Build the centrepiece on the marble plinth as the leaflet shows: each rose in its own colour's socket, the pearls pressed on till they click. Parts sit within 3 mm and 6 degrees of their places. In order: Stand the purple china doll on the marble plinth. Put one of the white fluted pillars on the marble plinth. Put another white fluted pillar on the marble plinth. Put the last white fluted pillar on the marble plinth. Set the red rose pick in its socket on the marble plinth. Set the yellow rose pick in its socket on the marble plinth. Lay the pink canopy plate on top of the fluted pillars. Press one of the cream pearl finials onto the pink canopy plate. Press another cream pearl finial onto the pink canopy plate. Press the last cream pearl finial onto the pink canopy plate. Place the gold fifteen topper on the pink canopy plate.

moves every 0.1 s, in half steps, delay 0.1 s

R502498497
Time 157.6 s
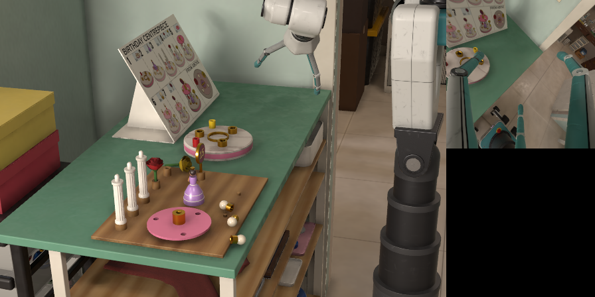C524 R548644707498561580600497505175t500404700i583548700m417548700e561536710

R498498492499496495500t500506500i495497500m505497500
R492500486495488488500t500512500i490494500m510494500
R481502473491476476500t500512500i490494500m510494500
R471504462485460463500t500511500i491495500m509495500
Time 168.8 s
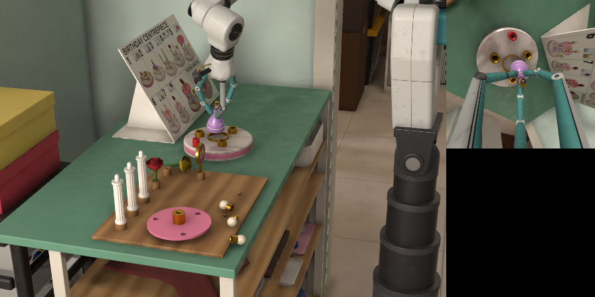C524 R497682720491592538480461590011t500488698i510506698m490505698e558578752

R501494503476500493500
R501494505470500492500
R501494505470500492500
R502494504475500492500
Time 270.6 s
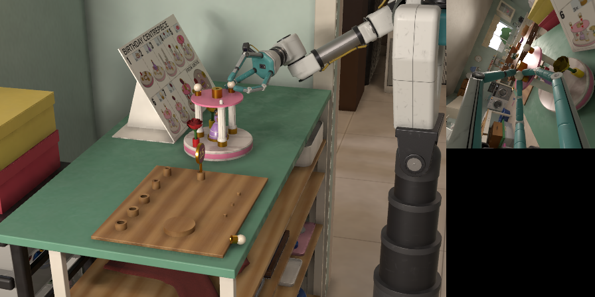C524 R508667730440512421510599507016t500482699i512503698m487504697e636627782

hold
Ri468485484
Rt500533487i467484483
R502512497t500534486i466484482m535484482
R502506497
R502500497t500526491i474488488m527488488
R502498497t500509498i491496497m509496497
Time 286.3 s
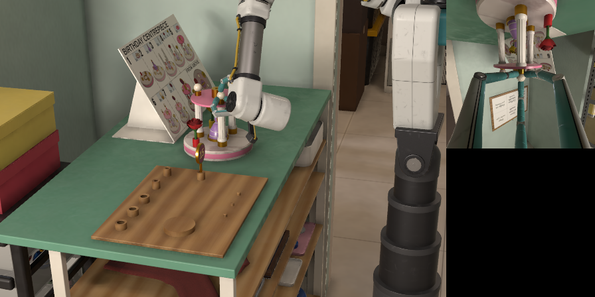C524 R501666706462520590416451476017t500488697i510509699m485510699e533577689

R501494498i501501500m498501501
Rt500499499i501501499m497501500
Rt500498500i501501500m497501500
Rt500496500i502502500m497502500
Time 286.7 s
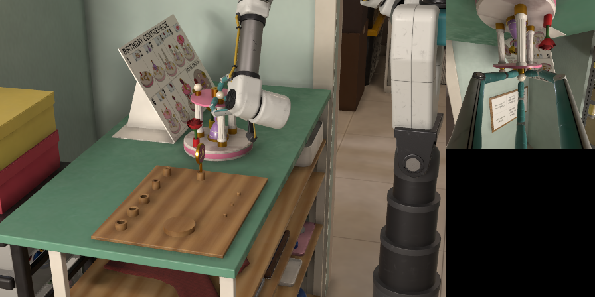C524 R501666706462521590416451476022t500486697i513511699m482511699e533576690

Rm499501500
Ri503502500
Rt500497501i504500500m501499500
Rt500496502i504499500m500499500
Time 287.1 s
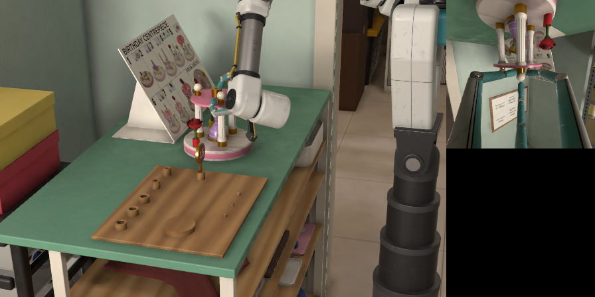C524 R501666706462521590416451476028t500482697i516513699m481512699e533576690

Rt500496502
hold
Rt500499500i501499500
Rt500499500
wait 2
R509494480
R517486459497500501500
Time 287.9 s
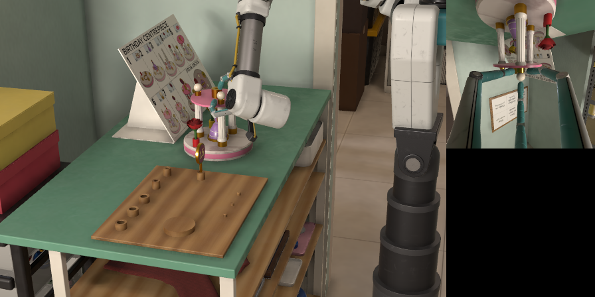C524 R501666706462520590416451476032t500478699i519511699m481511699e533576690

R522478434486502508500
R520474422471506518500
R513476426453510528500
R500480440439516536500
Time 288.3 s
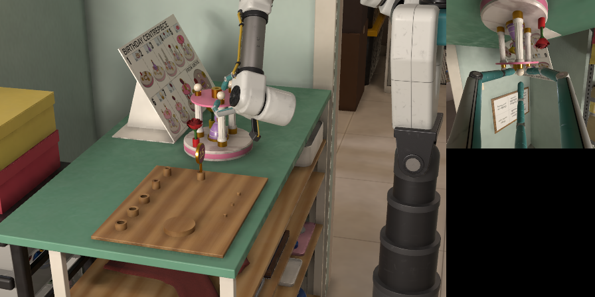C524 R504663696462527589419445482032t500478699i519511699m481511699e534573688

R491484456432520541500e519456567
R487486462427526541500e525450572
R485490466426530540500e526458582
R481490468425534537500
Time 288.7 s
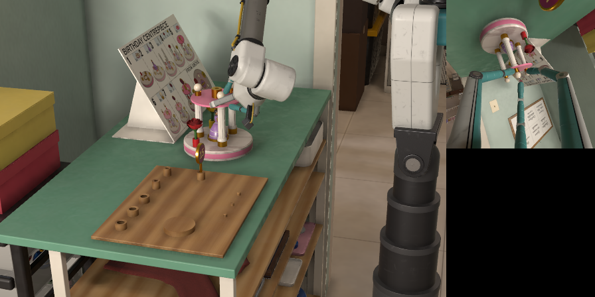C524 R502663688463550578433427515032t500478699i519511699m481511699e537566699

R481492473424538534500
R479492476425540533500
R481494477427544529500
R480496479428546525500
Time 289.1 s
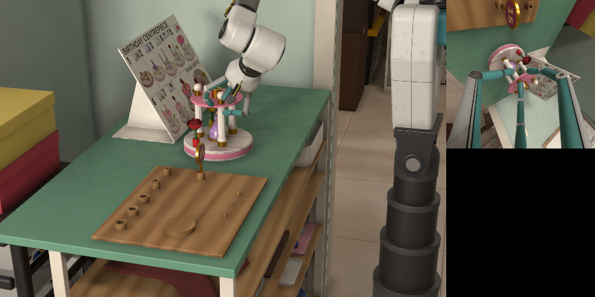C524 R500663683466570563452430552032t500478699i519511699m481511699e540565712

R478498478428550520500e527546613
R477500480428552516500
R478502482430556512500
R477504484430558508500
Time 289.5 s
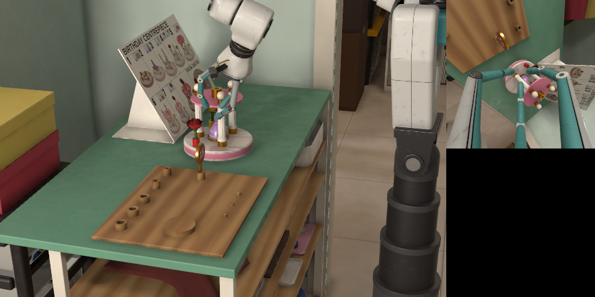C524 R496665678471588536482458589032t500478699i519511699m481511699e545573733

R475504483432558504500
R477508484433560500500
R477510484434560494500
R477512484434562489500
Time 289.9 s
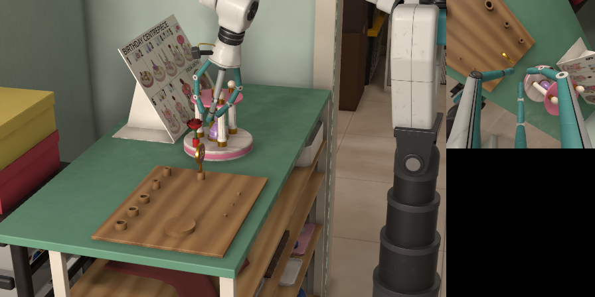C524 R493666674476596513510489599032t500478699i519511699m481511699e549580743

R475514483435562485500
R474518485437562481500
R476524486439558478500
R478528487444554477500
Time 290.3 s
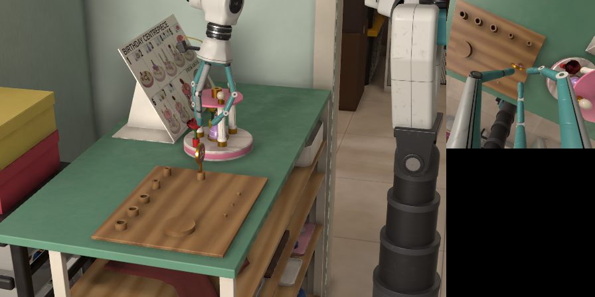C524 R489669670484597482548524585032t500478699i519511699m481511699e555596754

R481532489455544478500
R486534492466534483500
R492524493479520488500
R499514495
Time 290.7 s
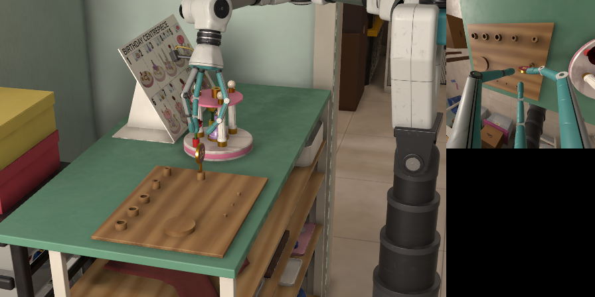C524 R487674668488592463568535565032t500478699i519511699m481511699e557605757

hold
hold
hold
hold
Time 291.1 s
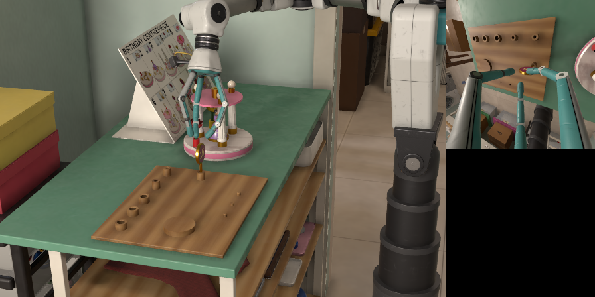C524 R486675667489591459571536560032t500478699i519511699m481511699e558607758

hold
R501512498501502503500
R503530499
R503550499501502503500
R501562498t500502500i498499500m502499500e505528503
R501560498t500504500i496498500m504497500
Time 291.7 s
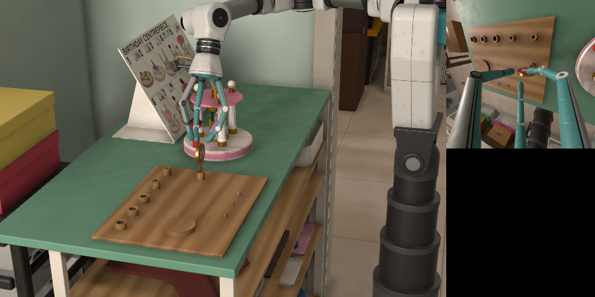C524 R487679667488591460572536560032t500478699i519511699m481511699e558609758

R501546498t500504500
R501528498t500504500i496498500m504498500
Rt500501500i499499500m501499500
R502504497t500505499i494496498m507496498
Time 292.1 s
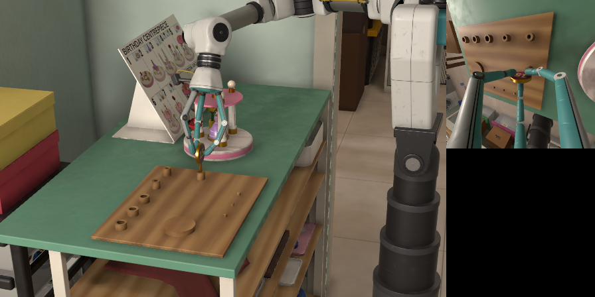C524 R486688667487591460572537560021t500483699i515508699m485508699e559613758

Rt500502500i499499500m502499500
Rt500504501i497499501m503498501
Rt500503501i498499501m502499501
Rt500505500i496498500m504498500
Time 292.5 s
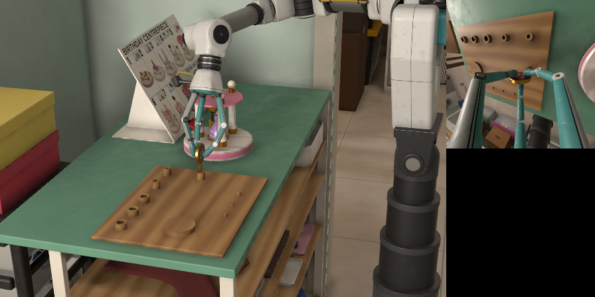C524 R487688667487591460571537560015t500486699i512507699m488507699e559613758

Rt500502499m503498499
Rt500506497i493497497m509495496
Rt500509496i489494495m514492494
Rt500510497i488494495m515491494
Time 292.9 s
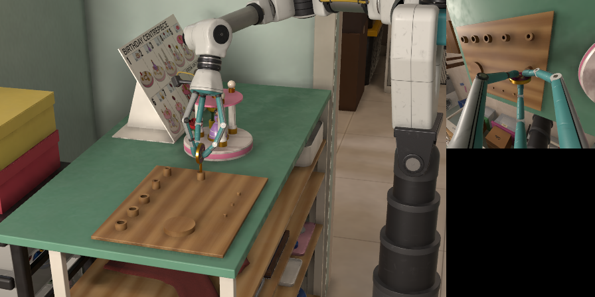C524 R487688667487591460571537560009t500489699i509505699m490506700e559613758

Ri490498497m514490494
Rt500507498i492501498m513489494
Rm512489494
hold
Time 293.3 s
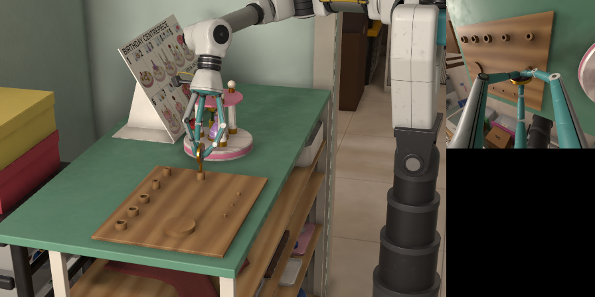C524 R487688667487591460572537560005t500492698i506502697m490507699e559613758

Ri491502498m512488494
hold
hold
R501482498t500507497i492496496m514491494
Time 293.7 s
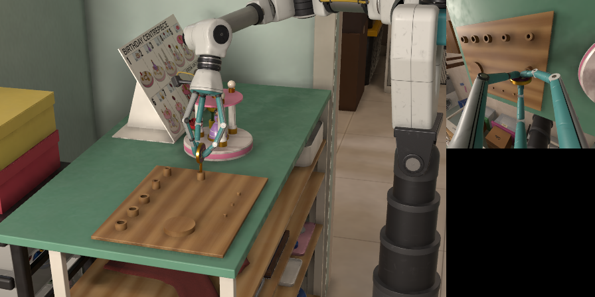C524 R487688667487591460572537560005t500492698i506502698m490506699e559613758

R501464498
R502436504
R504414514
R508392537i492499497
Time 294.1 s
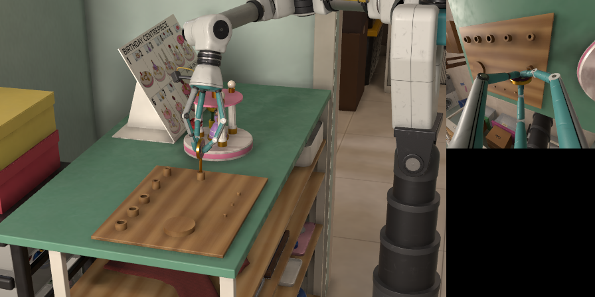C524 R487683668487591460571537560004t500492698i506500697m490507699e559609759

R514378564499500497500
R518372587498498496500
R523374604499498495500e559450546
R524382614499498495500e564452545
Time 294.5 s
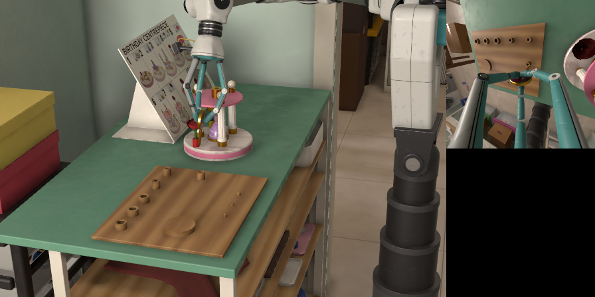C524 R488666676488591460572536559004t500493698i506501697m490507699e564603763

R526388622499496495500i491500497m513489494
R526396629499496495500
R528410635500496493500
R528432639500498493500
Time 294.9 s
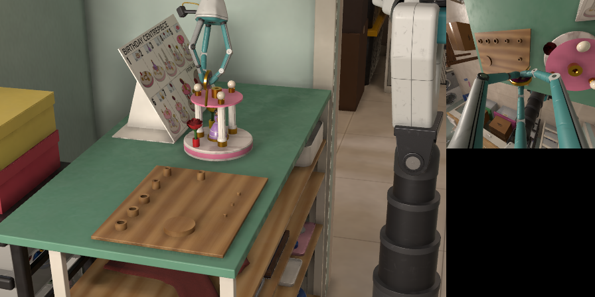C524 R492648695490590458572535560004t500493698i506501697m490507699e574596770

R526454633499498495500
R523490604499498495500
R514516566
R507524532
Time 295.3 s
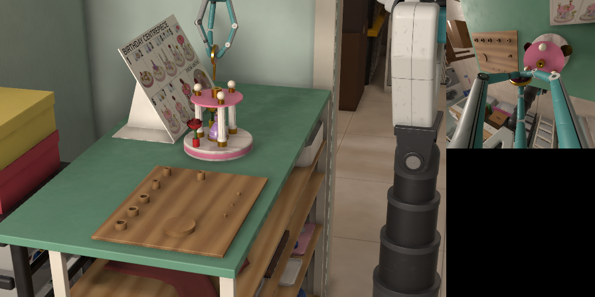C524 R496640717494590457572534560004t500493698i506501697m490507699e583595775

R503516511
Ri491501497m513488494
hold
hold
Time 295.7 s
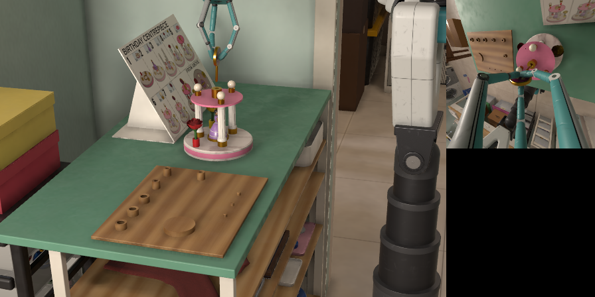C524 R497643721495590457572533561004t500493698i506501697m490507699e584596776

hold
hold
R502500497
R499504497501500498500
R498508496499500497500
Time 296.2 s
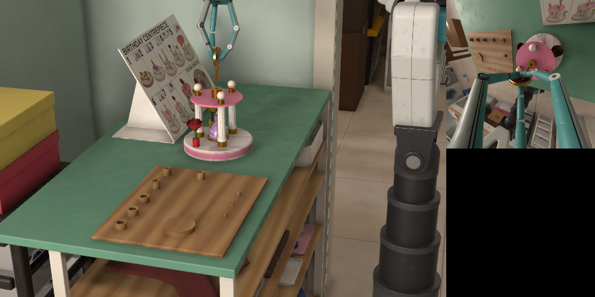C524 R497643721495590457572533561004t500493698i505501697m490506699e584596776

R496510495500502496500
R496512495500502496500
R498512496500502496500
R498512496
